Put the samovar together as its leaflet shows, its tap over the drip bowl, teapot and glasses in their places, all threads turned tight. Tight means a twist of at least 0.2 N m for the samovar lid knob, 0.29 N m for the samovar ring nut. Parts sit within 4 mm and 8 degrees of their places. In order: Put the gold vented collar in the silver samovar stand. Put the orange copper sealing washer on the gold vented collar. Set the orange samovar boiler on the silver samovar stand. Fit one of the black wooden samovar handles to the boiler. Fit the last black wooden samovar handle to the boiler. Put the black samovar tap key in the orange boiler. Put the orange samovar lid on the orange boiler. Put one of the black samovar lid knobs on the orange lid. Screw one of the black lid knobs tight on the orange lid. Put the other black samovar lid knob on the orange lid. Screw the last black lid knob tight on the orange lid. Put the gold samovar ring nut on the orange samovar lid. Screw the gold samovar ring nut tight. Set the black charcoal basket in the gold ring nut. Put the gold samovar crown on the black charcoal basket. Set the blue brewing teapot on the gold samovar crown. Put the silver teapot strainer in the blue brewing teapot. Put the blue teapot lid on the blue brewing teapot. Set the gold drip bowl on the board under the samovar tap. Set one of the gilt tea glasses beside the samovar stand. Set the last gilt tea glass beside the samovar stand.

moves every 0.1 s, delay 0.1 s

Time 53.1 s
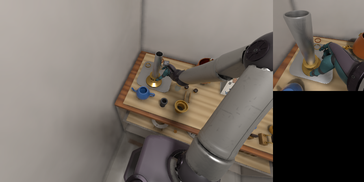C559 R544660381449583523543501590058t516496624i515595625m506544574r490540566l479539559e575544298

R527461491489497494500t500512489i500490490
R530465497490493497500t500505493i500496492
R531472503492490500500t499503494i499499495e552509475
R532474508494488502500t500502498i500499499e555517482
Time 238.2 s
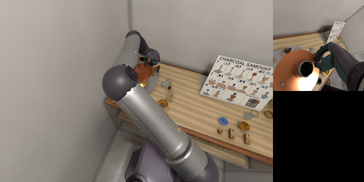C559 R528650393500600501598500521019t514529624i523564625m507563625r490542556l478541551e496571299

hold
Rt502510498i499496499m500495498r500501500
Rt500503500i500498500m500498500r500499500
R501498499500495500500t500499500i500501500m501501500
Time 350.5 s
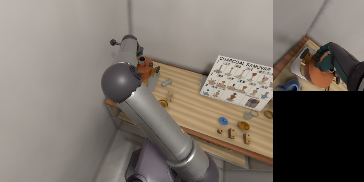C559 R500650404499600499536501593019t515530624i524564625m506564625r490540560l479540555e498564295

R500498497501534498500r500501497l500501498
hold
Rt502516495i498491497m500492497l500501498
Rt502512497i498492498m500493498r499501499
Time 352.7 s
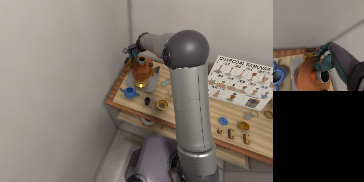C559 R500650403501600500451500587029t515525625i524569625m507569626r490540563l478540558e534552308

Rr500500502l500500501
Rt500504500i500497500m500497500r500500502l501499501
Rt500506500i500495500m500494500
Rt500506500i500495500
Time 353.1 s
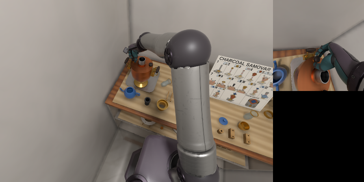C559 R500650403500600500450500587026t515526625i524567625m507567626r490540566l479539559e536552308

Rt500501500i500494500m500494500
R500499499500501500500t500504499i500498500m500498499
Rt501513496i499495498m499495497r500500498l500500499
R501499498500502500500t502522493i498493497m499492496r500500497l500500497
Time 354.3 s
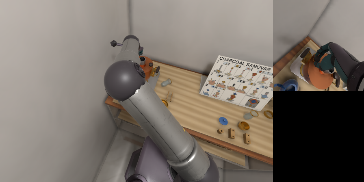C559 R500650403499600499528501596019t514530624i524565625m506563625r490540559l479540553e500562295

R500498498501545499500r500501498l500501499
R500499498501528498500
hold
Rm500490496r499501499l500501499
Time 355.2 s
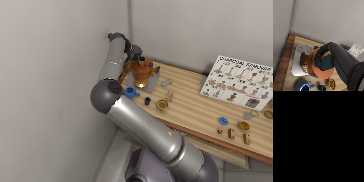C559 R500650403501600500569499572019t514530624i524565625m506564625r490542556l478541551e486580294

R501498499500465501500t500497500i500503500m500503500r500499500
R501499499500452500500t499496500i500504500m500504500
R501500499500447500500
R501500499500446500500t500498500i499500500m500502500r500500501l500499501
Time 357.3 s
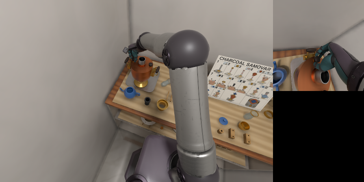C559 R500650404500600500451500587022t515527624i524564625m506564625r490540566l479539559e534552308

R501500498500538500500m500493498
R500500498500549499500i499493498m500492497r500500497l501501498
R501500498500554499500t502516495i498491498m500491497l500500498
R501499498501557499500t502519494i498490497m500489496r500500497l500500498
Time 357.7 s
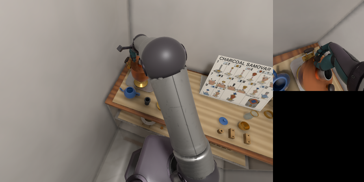C559 R500650404500600499483501599019t515530624i524564625m506565625r491540562l479539556e517553301

R501499498501561499500t503520493i498489497r500500497l500500498
R500498498501564499500l500501498
R500498497501549498500t502520493r499501497l500501498
R500499497501528498500
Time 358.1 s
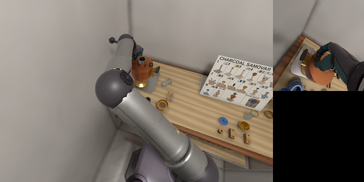C559 R500650404499600499549501587019t516530624i524564625m507564625r491540559l479540554e491572293

hold
Rr500501499l500501499
R501499498500501500500
hold
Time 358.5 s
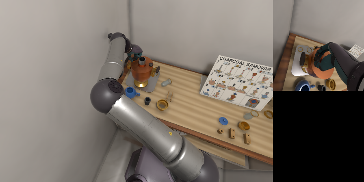C559 R500650403500600500569500573019t516530624i524564625m507564625r490541557l478541552e487579294

Rr500501499l500501499
Rt501511497i499494498m499494498
Rt500501500i500499500m500499500r500499500l500499500
R501498499500489500500t500498500i500502500m500502500r500499501l500499501e502492497
R501499499500467500500t500496500i500504500m501504500
R501499499499448500500
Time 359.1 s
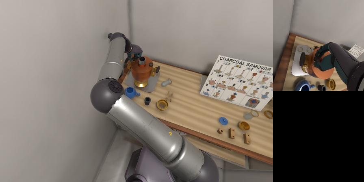C559 R500650403500600500567500574022t516528625i525565626m506565626r490541556l478541551e487579294

R501500499500440500500
R501499499500440501500m500501500r500500502l501500501
R499498499501443501500
R499496500501445501500i499500500r500499506l501497504
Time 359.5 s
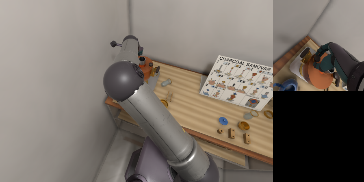C559 R500651403501600498512502599028t515526624i524569625m507568625r490541557l478541552e503560297

R498494500502449501500r500499504l501498504
R499493500502463502500m499500500l500499503
R499494500502480502500t500499500r500500502l500500502
R499496499r500500502l500500502
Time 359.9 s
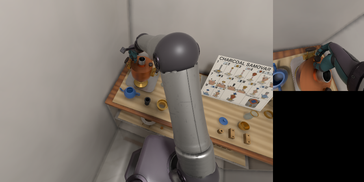C559 R500651403501600499456501590028t515525624i524569625m507569625r490540562l479539556e531552307

Rr500500502
Rr500500502l500500502
hold
Rt500505500i500495500m500495500
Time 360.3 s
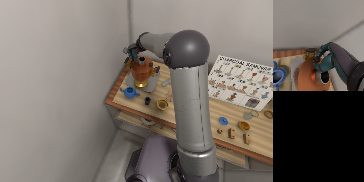C559 R499650404500600500450500587029t515525624i523569625m506569625r490540565l479539558e535552308

Rr500500501
Ri500495500m500495500
R501499499500501500500t500499500i500495500m500494500
Rt500504499i500498499m500498499
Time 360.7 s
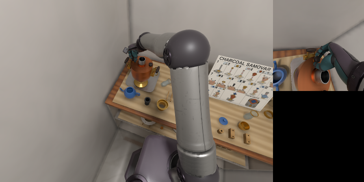C559 R500650404500600500450500587022t515527625i524565626m506565626r490540566l478539559e535552308

R501499499500501500500t501513497i499495498m500495497r500501498l501500499
R501500498500510500500t502522494i499492497m500492496r500500497l501500497e479500493
R501500497500526500500t502523493i498490497m500491496
R500500497500541500500m500490496r500500497
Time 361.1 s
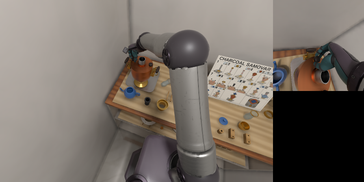C559 R500650404500600500453500588020t515528624i524563625m506563625r490540564l479539558e533552308

R500500497500549499500i498489497r500500497l501501498
R501500498500553499500l501501498
R501499498501554499500m499489496r500500497l500501498
R501499498501555499500
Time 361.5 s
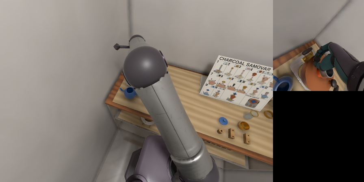C559 R500651404499600499502501600019t515530624i524564625m507564625r491540561l479540555e507557298

R500498498501556499500r500500497l500500498
R500499497501548498500
R500499497501531498500r499501498l500501498
hold
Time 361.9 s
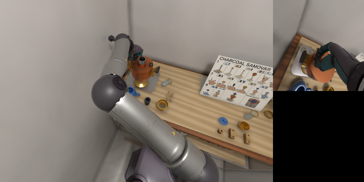C559 R500650403499600500560501580019t515529624i524563625m506563625r491540558l479540553e488576293

hold
Rr500501499l500501499
hold
Rt502517495i499491497m500492497
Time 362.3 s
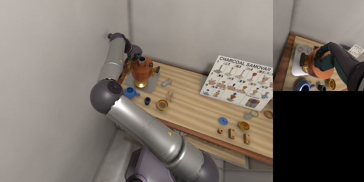C559 R500650403501600500569499572019t515529624i524563625m506563625r490541557l478542551e486580294

Rt501506499i499496499m500497499
R501498499500498500500t500499500i500501500m500501500r500499501l500499501
R501498499500484500500t500497500i500503500m500503500
R501499499500467501500t500496500i500504500m500504500e515469495
R501499499500453501500
R502500499500447500500t500499500i500503500m500503500r500500501
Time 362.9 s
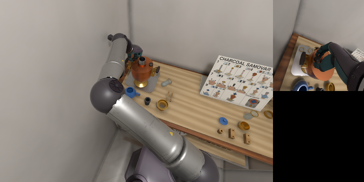C559 R500650403500600500557500582025t515526624i524566626m506566625r490540557l478541552e488576293

R501499499500446500500r500500503l501498502
R500499499501446500500r500499504l501498503
R499497499501447501500r500500506l501499505
R499495500501447501500l500500504
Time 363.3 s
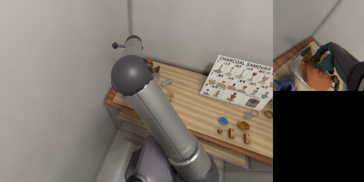C559 R500651403501600498500502600029t515525624i524569626m506569626r490540560l479539554e508557298

R499493501502459501500r500501503l500500503
R500493501502475502500r500500502l500500502
Rr500500502
R500498498500497501500l500500501
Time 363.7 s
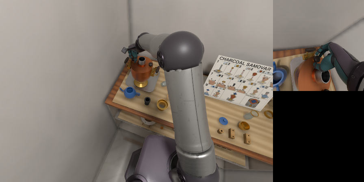C559 R500650404501600500452500588029t515525624i524569626m506569626r490540565l479539558e532552307

hold
R501499499
Rt500505500i500494500m500495500
hold
R501499499500501500500t500502500i500494500m500495500
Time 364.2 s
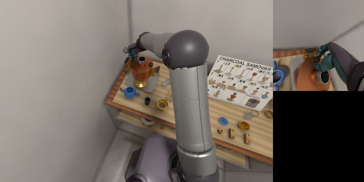C559 R500650404500600500450500587028t515525624i524568626m506568626r490540566l478539559e534552308

Rt500499500i500494500m500494500
Ri499499500
R501499499500501500500m500494500
R501500498500506500500t500509498i499496498m500498498
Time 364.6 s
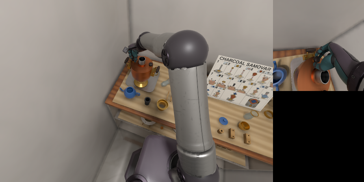C559 R500650404500600500451500587022t515525625i524563626m506562626r490540566l478539559e534552308

R501501497500522500500t501517496i499491498m500495497r500500497l501501498
R501501497500538500500t501518495i499490497m500494496
R501500497500549500500l501501497e407522466
R500499498501554500500t502517495i498489496m500492496r500500497
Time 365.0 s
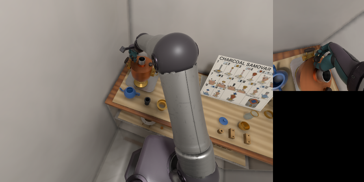C559 R500650404500600499469501595019t514528624i524563626m506562625r490540564l479540558e524552304

R500498498501557499500t503520494i498487496m500490496l500500498
R500498498501561499500t503521493r500500497l500500498
R500497498501563498500r500500497l500500498
R499498498502549498500t504522493i497488496l500501498
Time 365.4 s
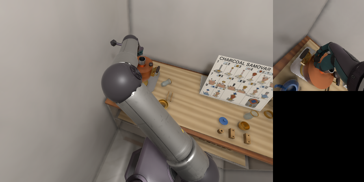C559 R500650404499600499532502595018t514528624i525562626m506561625r490540561l479540555e495567294

R499498498r500501497l500501498
R500498498501511499500
R500498498l500501498
Rt505521494r499501498
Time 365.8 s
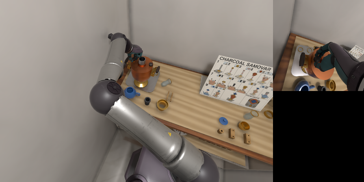C559 R500650403500600501568499573018t514528624i525562626m507561625r490541558l479541553e486580293

hold
Rt503512497i498493498m499494498r500501500
Rt500501500i500499500m500499500r501499501l500500501
R500498499500489500500t500498500i500502500m500502500
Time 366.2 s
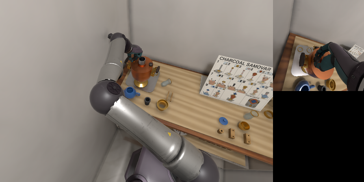C559 R500650403501600500569499573019t514528624i525562626m506562625r490542556l478542551e486581293

R500498499499467501500t500496500i500504500m501504500
R501499499499448501500t500495499i500507499m500507499r500500502l500499501
R502500498500440500500t501496500i499506499m500506499r499500504l500499501
R501500498501441500500t501500500i499503499r499499504l501498503
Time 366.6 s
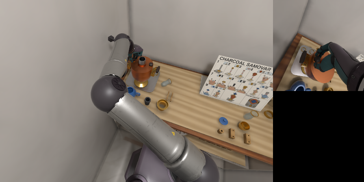C559 R500650403500600499545501589027t514525624i525567626m507566626r491541558l478542552e491571293

R500499499501443500500i499500500m500501500r499499506l500499503
R499497499501444501500m500499500r500500504
R500495500501449501500r500501503l500500502
R500493500502464502500r500500502
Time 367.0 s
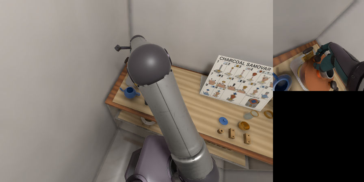C559 R500651403501600498479502598030t515524624i524569625m506570625r490540564l478540556e518554302

Rl501500502
Rr500500501
Rl500500502
hold
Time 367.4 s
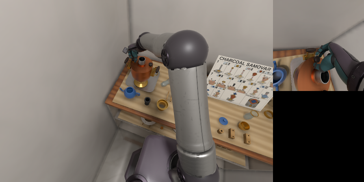C559 R499650403500600500450500587030t515524624i524569625m506569625r490540566l479540558e534551308

hold
R501499499500500500500
Rt500505500i500495500m500496500l501499501
hold
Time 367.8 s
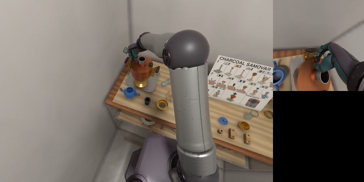C559 R500650404500600500450500587029t515524624i524569625m506569625r490540566l478540559e535552308

R501499498500501500500i500495500m500496500
Rt500499500i500495500m500496500
Ri500499500m500496500
R500500499500501500500m500495500
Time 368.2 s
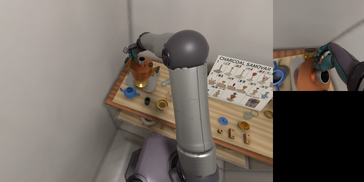C559 R500650404500600500451500587023t514526625i524564626m506564625r490540566l479539560e534551308

R501500498500505500500t501507499i499497499m500499499
R501501498500520500500t502515497i499493498m500496498r500500497l500500498
R501501497500536500500t502518496i499492498m499494497e433508476
R501500497500547499500t501515496i499491498r500500497l501500497
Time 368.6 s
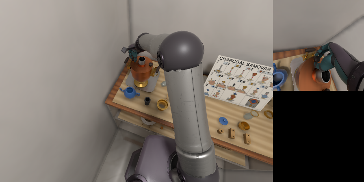C559 R500650403500600500462500592020t515528624i524564625m506563625r490540565l479539559e531551307

R501500498500552499500t502517495i498490497m499492497r500500497l501501497
R501499499501554499500t503518494i498488496m500490496r500500497
R500498499501555499500t503519494i497487496r500500497l500500498
R500498499502556499500r500500497l500500498
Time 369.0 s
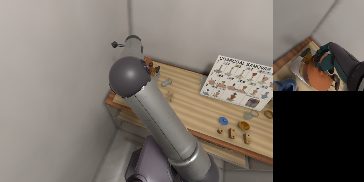C559 R500650403499600499519501598019t514529624i525563625m506562625r490540561l479540555e503560296

R500498498501554499500l500500498
R500498498501539498500i498488496m500492496r500501497l500501498
hold
R501498498501508499500
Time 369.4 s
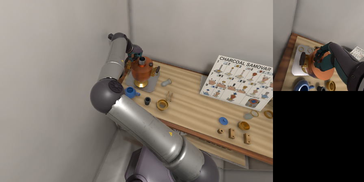C559 R500650403500600500568500574019t514529624i524563626m506562625r490540558l479540553e487578293

Rt504517495i498490497m500493497r500501499l500501498
Rt503513496i498491497m500494498
hold
Rt501507499i499495499m500497499l500500501
Rt500501500i500499500m500500499r500499500
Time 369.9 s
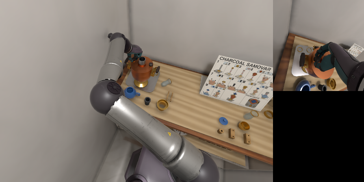C559 R500650403500600501571499571019t514528624i525563626m506563625r490542557l478541551e486581294

R501498499499490500500t500498500i500502500m500502500e501494497
R501498499499473500500t500496500i500504500m500504500
R501499499500457500500m500504500
R501500499500448501500i500503500
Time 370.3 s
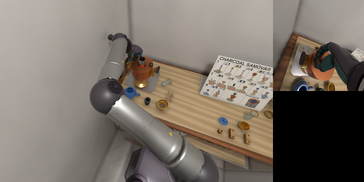C559 R500650403500600500557500582025t514525624i525566626m506566625r490541557l478541552e487579293

R501500498500445500500t501500500i500502500m500502500r500500503l500500502
R500500499500445500500i499501500r500499504l501497503
R499498499501446500500r500500507l501498504
R499497499501446501500l500499502
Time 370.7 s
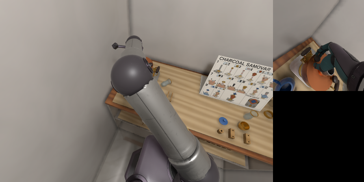C559 R500652403501600498499502600029t514525624i524569626m506568625r491540560l478540554e504560297

R499494499502452501500l500500502
R499493500502468502500r500500502l500500502
Rr500500502
Rl500500502
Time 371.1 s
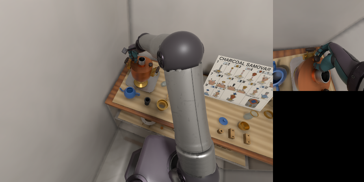C559 R500651403501600500452500588029t514525624i524569626m506568625r491540565l478539557e531552307

hold
Rl501500502
Rt501504500i500495499m500497500
Rt501505500i500493499m500496500
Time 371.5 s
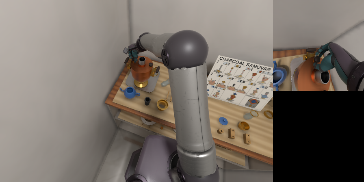C559 R500650404500600500450500587028t514525624i524569626m506568625r491540566l479539559e534552308

Rt500505500i500494500m500495500
R500499499500501500500t500499500i500498500m500495500
Rt500499500i500501500m500495500
Rt501507498i499496499m500498499l500500499
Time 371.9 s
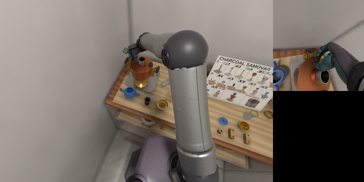C559 R500650404500600500451500587023t515526625i524564626m506564625r491540566l479539560e534552308

R501499498500502500500t502517496i499493498m500496498r499500497l500500498
R501500497500515500500t502517496i499492498l500500497
R501501498500531500500m500495498
R501501498500545500500t502515496m500494498r500500497l501500497e415518469
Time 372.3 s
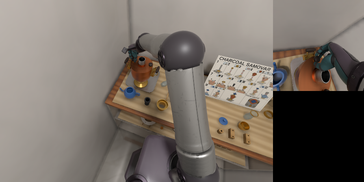C559 R499651403500600500458500591020t515529624i524563625m506563625r490540564l479539558e531552307

R501500498500551500500t502517495i498491497m500492497
R501500498500554499500t503520494i498489497m499491496r500500497l501501498
R501499498501555499500t503521493i498488496r500500497l500500498
R501498498501557498500l500500498
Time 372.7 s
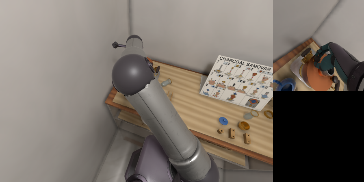C559 R500650404499600499515501599019t514529624i524563625m506563625r490540561l479540555e505559297

R501498498501557498500r500501497l500500498
R500499498501544498500l500501498
R500499498501526499500
hold
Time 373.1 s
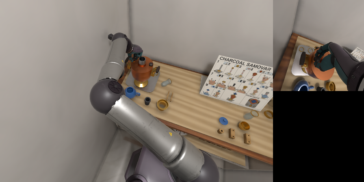C559 R500650403500600500567500574018t514529624i525563625m505563625r490541558l479540552e487579293

Rr500501499l500501499
hold
hold
Rt503513497i498492498m500494498
R501498499500496500500t501503499i499498499m500499499
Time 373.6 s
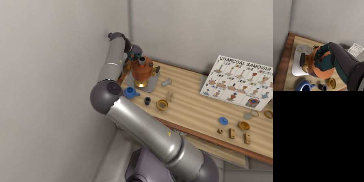C559 R500650403500600500571500571018t514530624i525563625m505563625r490542557l478541551e486581294

R501498499500481500500t500498500i500502500m500502500
R500499499500465500500t500497500i500504500m500504500
R501499499500452500500t499497500m500504500
R501500499500446500500
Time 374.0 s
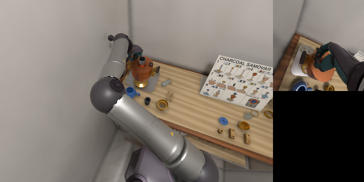C559 R500650403500600500552500586024t515526624i525566625m505566625r490542557l478541551e488576293

R501500499500445500500t500499500i500502500r500499502l500499502
R500499499501445500500i499502500r500497503l501498503e582450527
R499497499501446501500m501501501r500499506l501498505
R499495499501447501500
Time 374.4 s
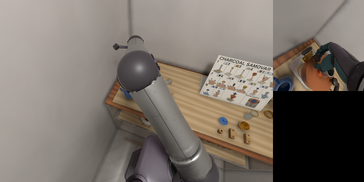C559 R500652403501600498491502600028t514525624i524569626m505568625r490540559l478540553e507558298

R499493500502460501500t501500500r500500503
R499493500502477502500r500500502l500500502
Rr500500502
R499498499500497501500r500500502l500500502
